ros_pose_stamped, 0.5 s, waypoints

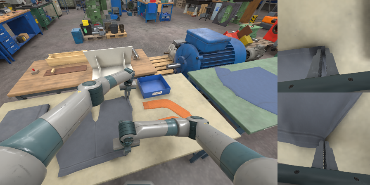R 344 77 16, -3 11 -99, 26 -96 -11, 3. L 786 103 15, 5 12 -99, 26 -96 -11, 11. Base. Head 0 45. Camera 138 0 717, 71 0 -71, 0 -100 0
right_pose: {position: {x: 0.3437, y: 0.0767, z: 0.0156}, orientation: {x: -0.990, y: -0.130, z: 0.007, w: 0.055}}
right_gripper: {position: 0.0029}
left_pose: {position: {x: 0.7864, y: 0.1028, z: 0.0147}, orientation: {x: -0.989, y: -0.132, z: -0.033, w: 0.058}}
left_gripper: {position: 0.0109}
base: {forward: 0.0000, left: 0.0000, turn_left: 0.000}
head: {pan: -0.001, tilt: 0.779}

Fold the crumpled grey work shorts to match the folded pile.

right_pose: {position: {x: 0.3433, y: 0.0788, z: 0.0363}, orientation: {x: -0.991, y: -0.121, z: 0.007, w: 0.055}}
right_gripper: {position: 0.0000}
left_pose: {position: {x: 0.7845, y: 0.1069, z: 0.0473}, orientation: {x: -0.990, y: -0.121, z: -0.045, w: 0.059}}
left_gripper: {position: 0.0069}
base: {forward: 0.0000, left: -0.0002, turn_left: 0.000}
